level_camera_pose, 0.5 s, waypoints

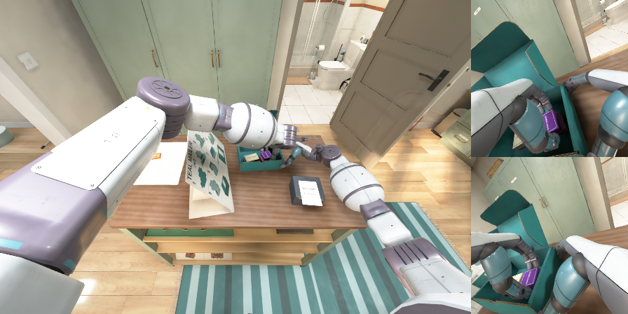R 228 660 630, -86 50 -7, -8 1 100, 119, tips 21 -21 147, 30 143 146, 6 141 148. L 174 644 624, -1 100 3, 31 4 -95, 56, tips 21 -21 153, 30 -97 155, 5 -98 155. Base. Head 0 47. Camera 1546, 0 73 68, 100 0 0
R557665408414550493492501600119t500500500i500500500m500500500 L543661406499600503531504405056t500500500i500500500m500500500 B500500500 E500500

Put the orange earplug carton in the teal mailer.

R557665408413549494494501600119t501509503i500495502m500496500 L543654406499600503532503405059t500502500 E498500
